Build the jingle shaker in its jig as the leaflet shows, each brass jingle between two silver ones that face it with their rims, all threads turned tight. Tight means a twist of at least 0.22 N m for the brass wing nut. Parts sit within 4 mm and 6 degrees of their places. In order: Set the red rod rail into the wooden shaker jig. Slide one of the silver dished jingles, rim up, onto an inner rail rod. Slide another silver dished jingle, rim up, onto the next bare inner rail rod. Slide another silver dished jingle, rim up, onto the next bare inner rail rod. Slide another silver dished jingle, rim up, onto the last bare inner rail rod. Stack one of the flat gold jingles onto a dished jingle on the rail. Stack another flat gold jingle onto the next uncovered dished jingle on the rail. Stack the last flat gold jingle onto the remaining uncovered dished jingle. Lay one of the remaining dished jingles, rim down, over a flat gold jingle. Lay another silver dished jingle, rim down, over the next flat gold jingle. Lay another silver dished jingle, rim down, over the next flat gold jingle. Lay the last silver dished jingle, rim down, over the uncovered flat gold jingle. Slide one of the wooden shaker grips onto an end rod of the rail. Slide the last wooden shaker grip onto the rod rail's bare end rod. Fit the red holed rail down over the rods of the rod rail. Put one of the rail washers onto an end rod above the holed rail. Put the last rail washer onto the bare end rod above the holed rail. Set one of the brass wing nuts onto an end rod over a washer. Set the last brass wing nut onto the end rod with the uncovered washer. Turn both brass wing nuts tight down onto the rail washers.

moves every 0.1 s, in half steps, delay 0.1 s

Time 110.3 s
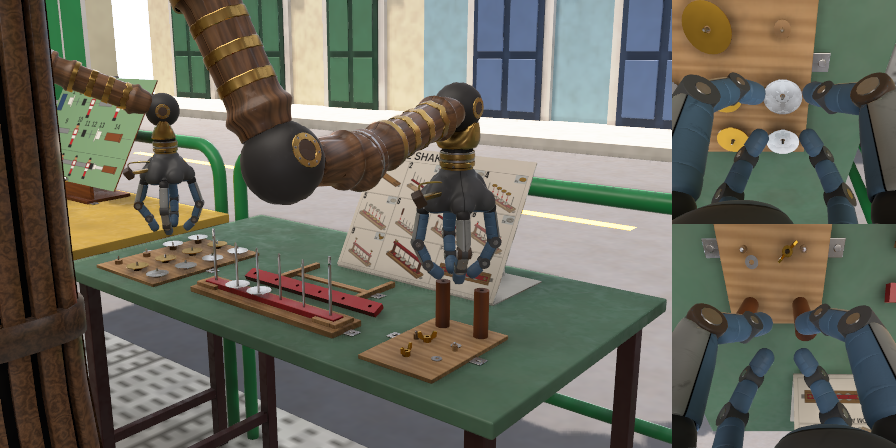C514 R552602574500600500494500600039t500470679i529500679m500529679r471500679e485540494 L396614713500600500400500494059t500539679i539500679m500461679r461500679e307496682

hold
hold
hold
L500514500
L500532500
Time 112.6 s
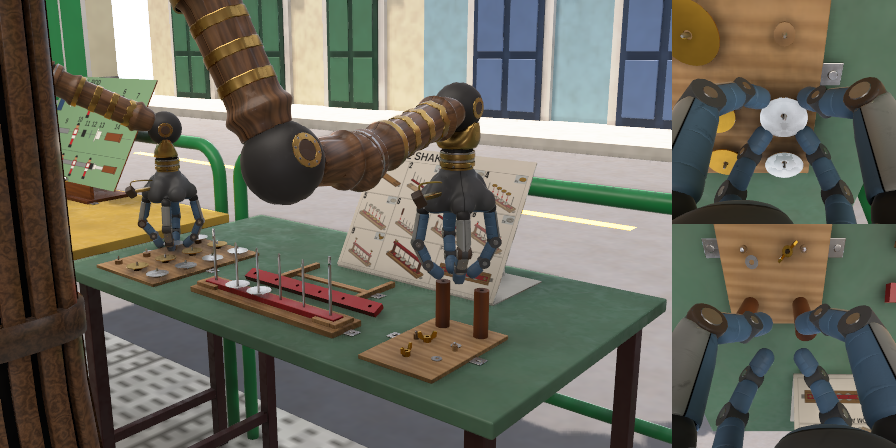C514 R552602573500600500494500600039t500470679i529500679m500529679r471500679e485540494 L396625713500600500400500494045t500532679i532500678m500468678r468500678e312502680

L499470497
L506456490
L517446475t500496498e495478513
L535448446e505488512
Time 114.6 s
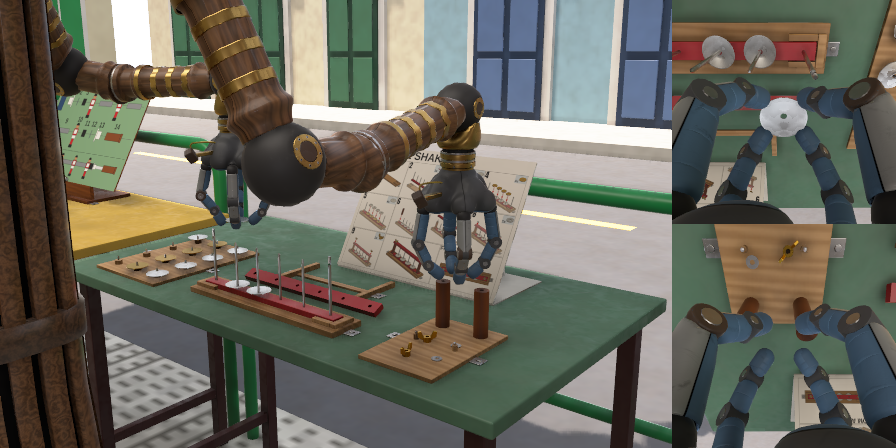C514 R553602573500600500494500600039t500470679i529500679m500529679r471500679e485541494 L450592637500600500400500494044t500532678i532500678m500468678r468500678e351517677

L560500407e588524463
L560500407e585524456
L559500409e582522453
L554500418e574516455
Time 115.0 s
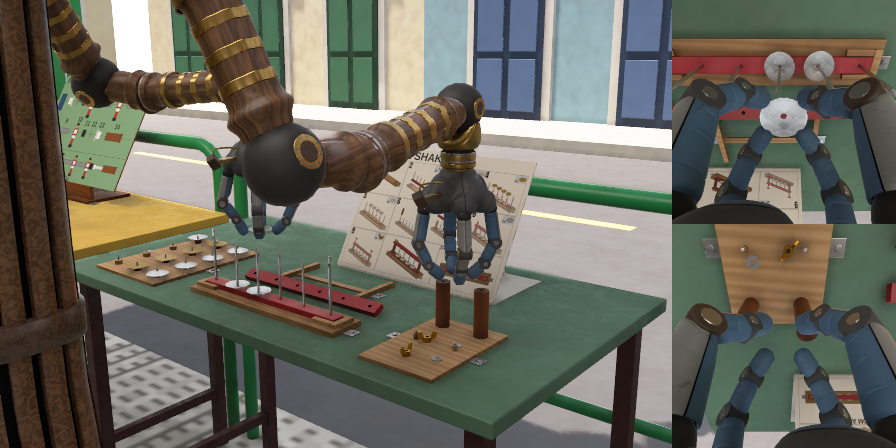C514 R553602573500600500494500600039t500470679i529500679m500529679r471500679e485541494 L464592617499600500400499494044t500532678i532500678m500468678r468500678e371523669

L544506431e561510461
L526516459
L508522486
L498514499
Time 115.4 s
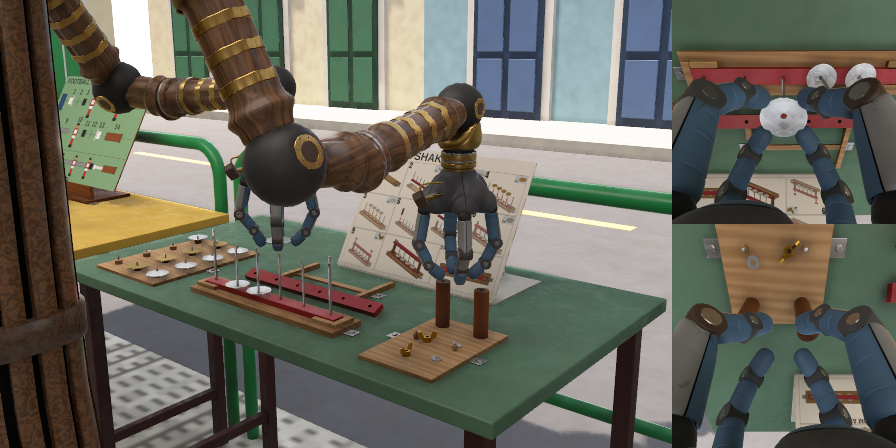C514 R553602573500600500494500600039t500470679i529500679m500529679r471500679e485540494 L472595604499600501400499494044t500532678i532500678m500468678r468500678e385526660

hold
hold
hold
hold
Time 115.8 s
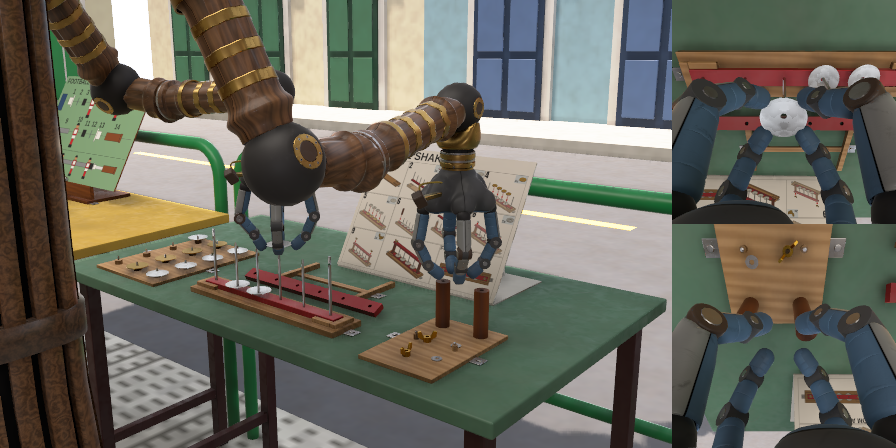C514 R553602573500600500494500600039t500470679i529500679m500529679r471500679e485540494 L472596604500600500400500494044t500532678i532500678m500468678r468500678e384526660

L497500501
L496500502
L494500503
hold
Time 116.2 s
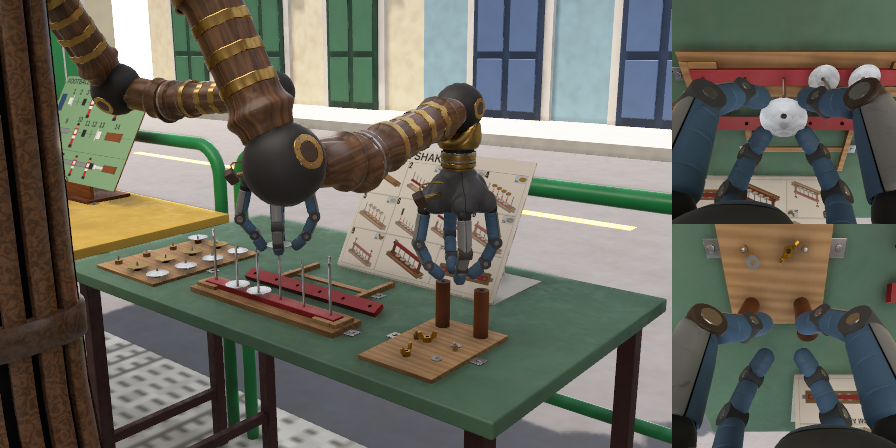C514 R553602573500600500495500600039t500470679i529500679m500529679r471500679e485540494 L472597605500600500400500494044t500532678i532500678m500468678r468500678e384526660

hold
hold
L498508499
L497520498
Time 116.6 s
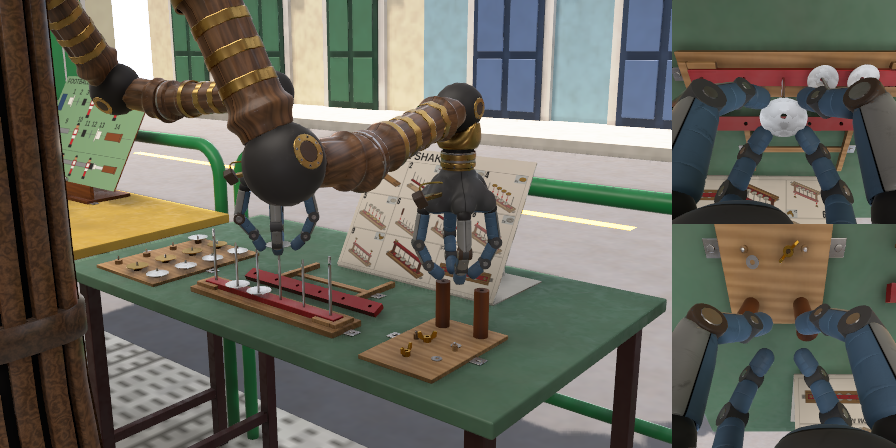C514 R553602573500600500494500600039t500470679i529500679m500529679r471500679e485540494 L472597605500600500400500494044t500532678i532500678m500468678r468500678e383527660

L496526500
L497530501
L497550501
L496570500
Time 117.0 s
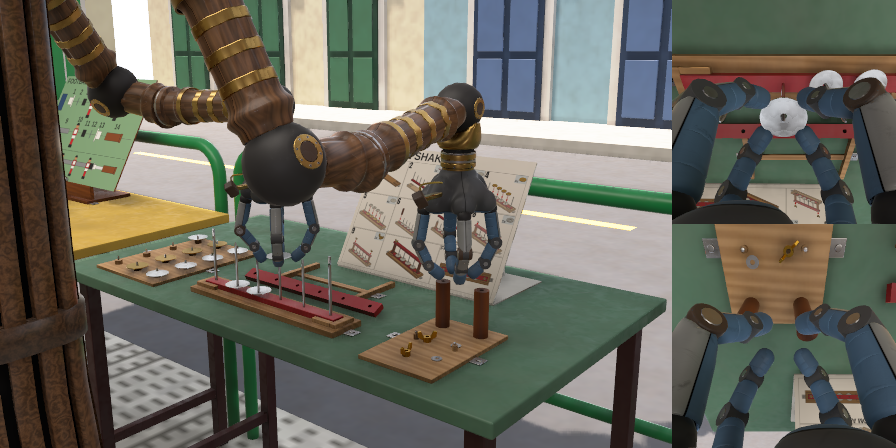C514 R553602573500600500494500600039t500470679i529500679m500529679r471500679e485540494 L472604605500600500400500494044t500532678i532500678m500468678r468500678e383528658

L497576498e500512484
L498570499e503508486
L497554501
L497534501
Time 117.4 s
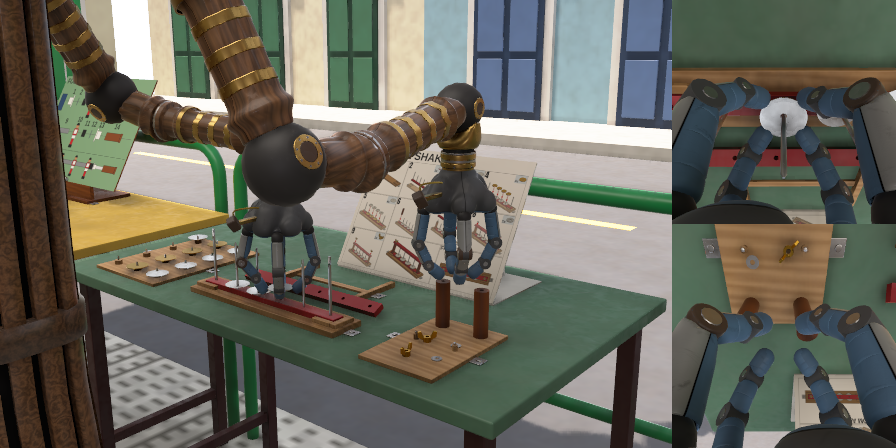C514 R553602573500600500495500600039t500470679i529500679m500529679r471500679e485541494 L472620605499600500400499494044t500532678i532500678m500468678r468500678e383530655

L497516501
hold
hold
hold
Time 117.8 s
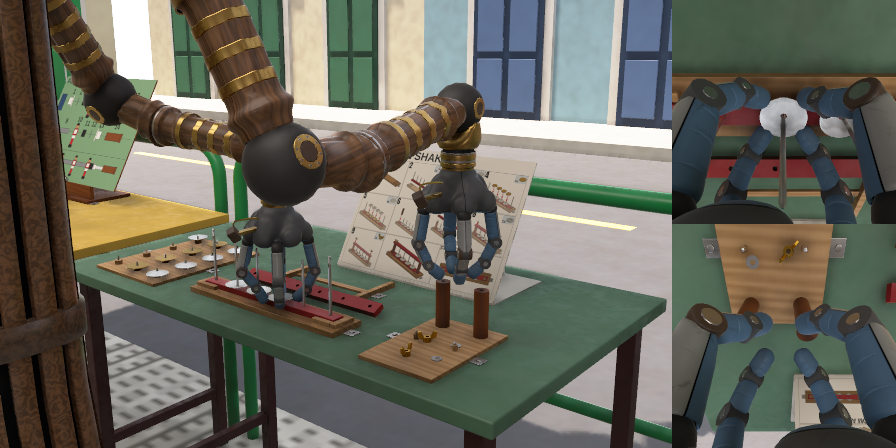C514 R553602573500600500494500600039t500470679i529500679m500529679r471500679e485540494 L472623605500600500400500494044t500532678i532500678m500468678r468500678e382531653

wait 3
L497496498
Li494500498m501506498r504500499
hold
hold
